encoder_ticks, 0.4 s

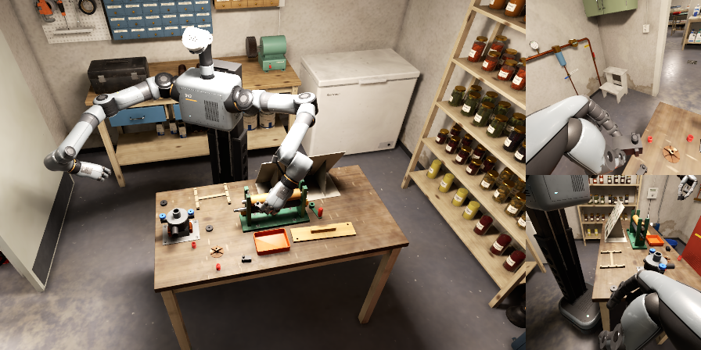R joints 68 56 -64 60 120 -111 -67, 533 -323 241, -50 -23 -83, -22 97 -14, 19, tips 17 22 123, 26 71 125, 6 44 75, -13 40 66. L joints 45 102 -47 89 129 -55 0, 564 469 337, -9 -43 -90, -100 5 7, 5, tips 17 -30 123, 25 -59 125, 6 -45 63, -14 -43 56. Torso joints 752. Base. Camera 1398 754 1288, -71 -25 -66, -34 94 1
2827,2686,1325,2725,3418,783,1283,19,17,22,123,26,71,125,6,44,75,-13,40,66,2564,3208,1510,3060,3516,1426,2047,5,17,-30,123,25,-59,125,6,-45,63,-14,-43,56,752,0,0,2048

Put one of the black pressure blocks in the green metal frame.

2826,2688,1325,2730,3419,784,1285,19,17,22,123,26,71,125,6,44,75,-13,40,66,2562,3213,1509,3066,3517,1432,2052,0,23,-53,116,23,-36,115,6,-45,63,-13,-43,56,752,0,0,2213
